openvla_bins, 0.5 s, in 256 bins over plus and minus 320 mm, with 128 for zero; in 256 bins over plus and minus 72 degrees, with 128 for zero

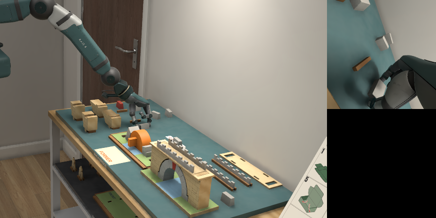R -81 62 1835, 20 98 0, 79 -16 59, 24, tips 15 19 125, 15 73 126, 6 43 74. Base. Camera 732, 7 -94 -35

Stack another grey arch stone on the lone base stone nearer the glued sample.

128 125 126 128 128 127 20 128 130 128 128 127 128 128 128 126 128 128 128
